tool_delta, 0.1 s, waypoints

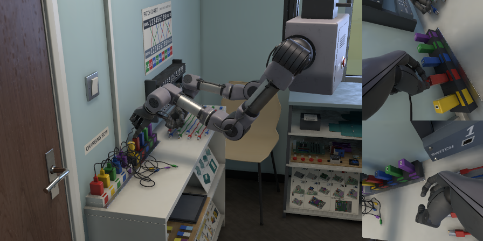R -44 710 1892, 1 46 -89, -67 66 33, 9, tips 16 29 108, 22 63 109, 5 43 74, -11 40 66, -27 38 59. L -211 676 1726, -59 80 -12, 7 -10 -99, 0, tips 18 -38 125, 21 -51 118, 5 -34 76, -11 -33 67, -26 -33 61. Base. Camera 785, -1 34 94, 100 3 0

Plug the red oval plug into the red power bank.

R499499500499499500501t500500500i500500500m500500500r500500499l500500500 L500500499497500502500t506469485i499518489m500500501r500500500l500500500 B500500500
